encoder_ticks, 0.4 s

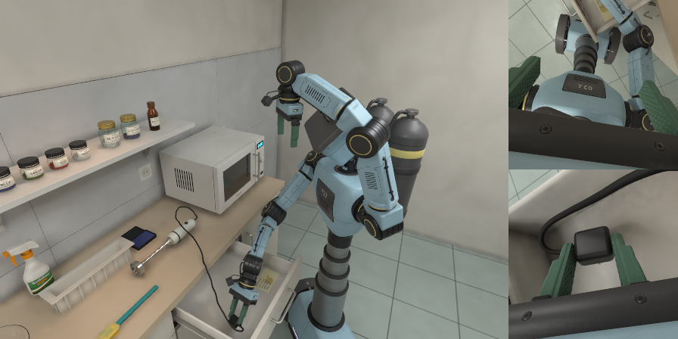R joints 45 -5 -69 60 28 -48 35, 519 153 756, 46 44 -77, 52 -84 -18, 40. L joints 163 0 -120 56 -16 115 -128, 292 16 1425, 0 0 -100, 0 -100 0, 110. Torso joints 278. Camera 646 860 1777, -24 -85 -46, -96 27 0
2562,1986,1268,2732,2361,1503,2450,40,3905,2049,685,2680,1864,3358,593,110,278

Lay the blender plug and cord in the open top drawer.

2548,1958,1265,2639,2370,1571,2419,62,3904,2050,685,2680,1864,3358,593,110,278
